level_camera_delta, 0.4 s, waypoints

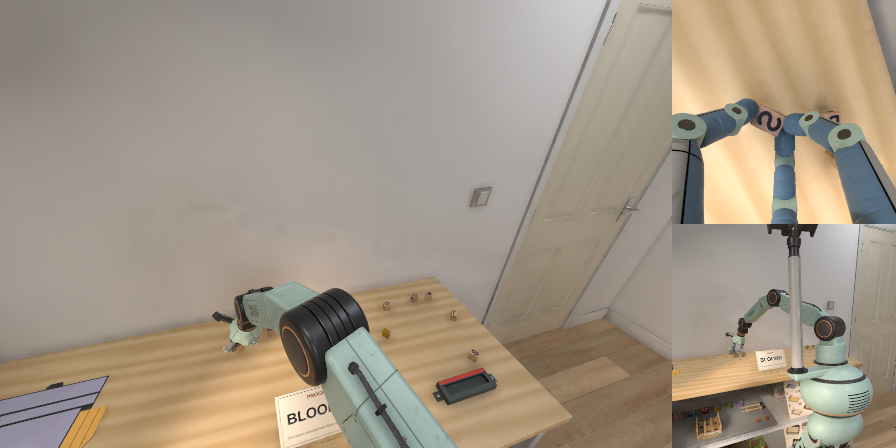R -305 701 531, -35 90 27, 61 0 79, 16, tips 0 -33 148, 6 5 146, -6 5 146. Base. Camera 1566, 0 46 89, 100 0 0

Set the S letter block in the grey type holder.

R550411465501487499484t500511497i495494496m505494496
